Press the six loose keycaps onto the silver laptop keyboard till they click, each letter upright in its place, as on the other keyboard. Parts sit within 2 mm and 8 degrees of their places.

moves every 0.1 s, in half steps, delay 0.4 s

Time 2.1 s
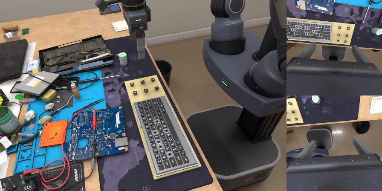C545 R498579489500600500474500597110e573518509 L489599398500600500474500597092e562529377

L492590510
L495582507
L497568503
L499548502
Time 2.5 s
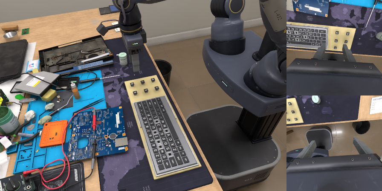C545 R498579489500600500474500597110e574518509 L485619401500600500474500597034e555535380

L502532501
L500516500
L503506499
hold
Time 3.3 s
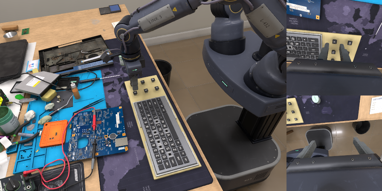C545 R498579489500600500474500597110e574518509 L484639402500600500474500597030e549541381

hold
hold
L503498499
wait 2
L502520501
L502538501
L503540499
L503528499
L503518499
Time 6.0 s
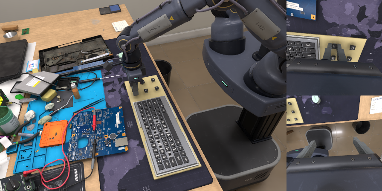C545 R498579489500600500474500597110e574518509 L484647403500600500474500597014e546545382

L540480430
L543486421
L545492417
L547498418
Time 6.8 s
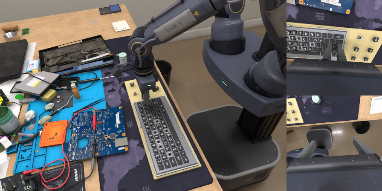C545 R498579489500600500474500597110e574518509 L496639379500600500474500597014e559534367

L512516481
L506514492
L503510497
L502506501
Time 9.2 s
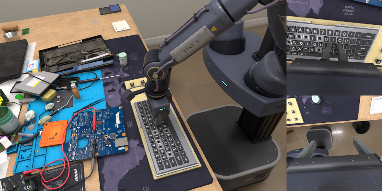C545 R498579489500600500474500597110e574518509 L504647366500600500474500597021e561534361

L500492500500500500479
hold
hold
hold
hold
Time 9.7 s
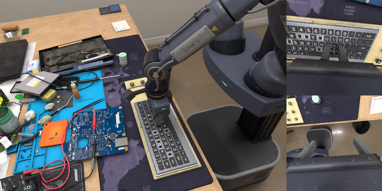C545 R498579489500600500474500597110e574518509 L504646365500600500474500597021e561534361

hold
L502502501
L502508501
L503514499
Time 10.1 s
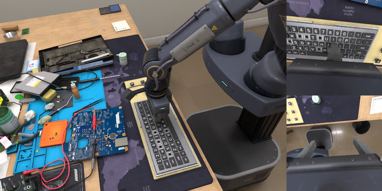C545 R498579489500600500474500597110e574518509 L504646365500600500474500597000e561534361

L503520499
L503524499
hold
hold
hold
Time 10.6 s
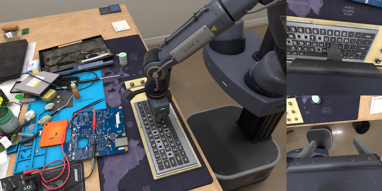C545 R498579489500600500474500597110e573518509 L504647366500600500474500597000e560535361

L503504499
L502484501500500500530
L498472514
L495466533
L490470556
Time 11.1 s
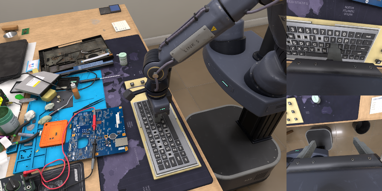C545 R498579489500600500474500597110e573518509 L503647366500600500474500597000e560535361

L484478576
L482486586
L482490586
L481496589
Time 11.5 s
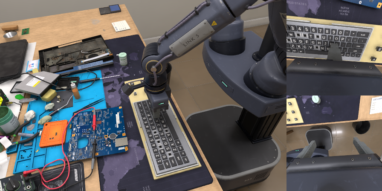C545 R498579489500600500474500597110e574518509 L502642370500600500474500597012e562532364

L481500589
L484506576
L488512560
L493514538
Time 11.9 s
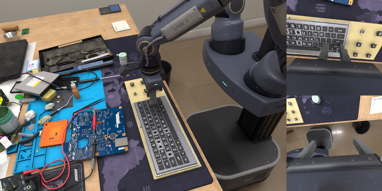C545 R498579489500600500474500597110e574518509 L498639389500600500474500597030e558533374

L499514519
L500512506
L502512501
L501506498
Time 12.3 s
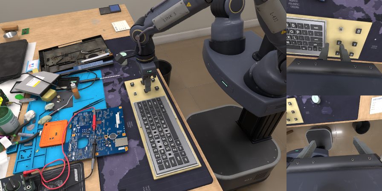C545 R498579489500600500474500597110e574518509 L495641404500600500474500597030e553536382

hold
hold
hold
L503510499
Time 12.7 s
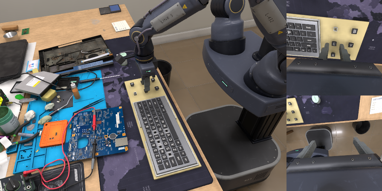C545 R498579489500600500474500597110e574518509 L494644406500600500474500597030e552537383

L503518499
L503518499
L502510501
L503504499
hold
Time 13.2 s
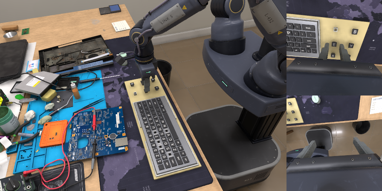C545 R498579489500600500474500597110e574518509 L494645406500600500474500597030e551538383

L503500499500500500470
hold
hold
hold
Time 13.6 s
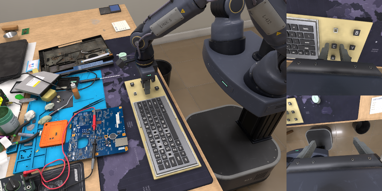C545 R498579489500600500474500597110e574518509 L494648406500600500474500597030e551539383

hold
hold
hold
hold
L501486498
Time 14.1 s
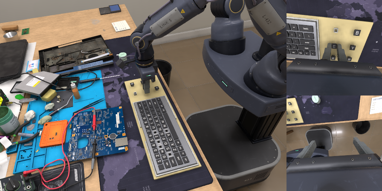C545 R498579489500600500474500597110e574518509 L494648406500600500474500597015e551539383

L502474496
L506472481
L508474460
L511478435
L517482416
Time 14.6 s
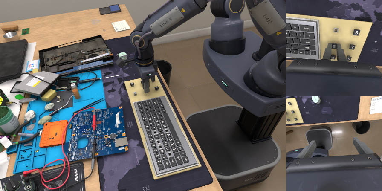C545 R498579489500600500474500597110e574518509 L494645405500600500474500597014e552538383

L519486406
L518490404
L519492402
L520496404
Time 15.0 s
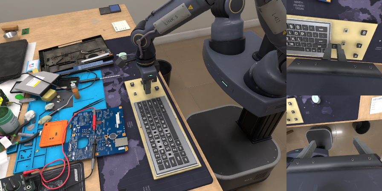C545 R498579489500600500474500597110e574518509 L496641393500600500474500597014e557534375

L519496402
L518498404
L518502404
L517506405
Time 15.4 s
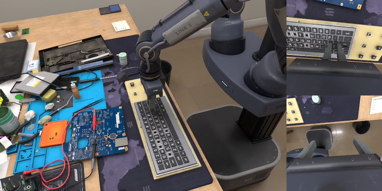C545 R498579489500600500474500597110e574518509 L500639372500600500474500597014e562532364

L515508415
L511510435
L509512456
L505514476
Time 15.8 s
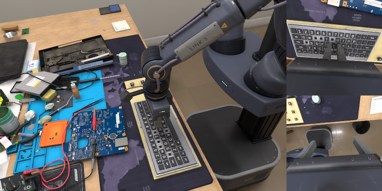C545 R498579489500600500474500597110e574518509 L504640351500600500474500597014e566533355

L504512491
L502510496
hold
L502500501
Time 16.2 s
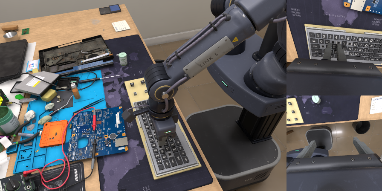C545 R498579489500600500474500597110e574518509 L505642340500600500474500597014e566535351

hold
hold
L500506500
L500512500
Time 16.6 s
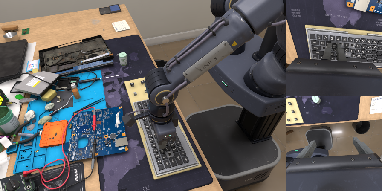C545 R498579489500600500474500597110e574518509 L505644340500600500474500597014e566536350

L502512501
L502508501
L502506501
L503504499
hold
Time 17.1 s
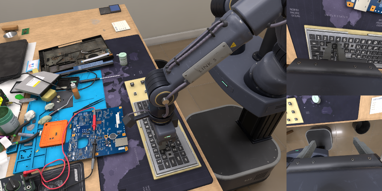C545 R498579489500600500474500597110e574518509 L505646340500600500474500597014e565537350

hold
L502500501500500500510
L502500501500500500507
hold
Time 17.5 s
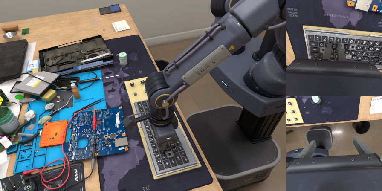C545 R498579489500600500474500597110e574518509 L505647340500600500474500597014e564537350

hold
hold
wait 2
L500496500
L500492500500500500479
